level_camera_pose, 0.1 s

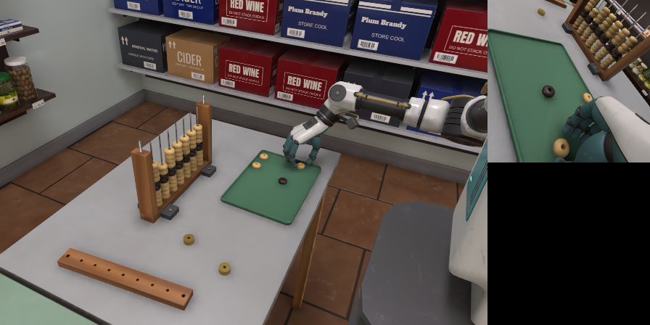R 201 622 924, -1 100 -1, -98 -1 -21, 31, tips 15 24 124, 21 71 126, 4 70 125, -13 70 121, -28 73 110. Base. Camera 650, 3 57 82, 100 -4 0
R550656481499600499402499479031t500500500i500500500m500500500r500500500l500500500 B500500500

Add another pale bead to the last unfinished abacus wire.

R550658481499600499402499479032m500501500
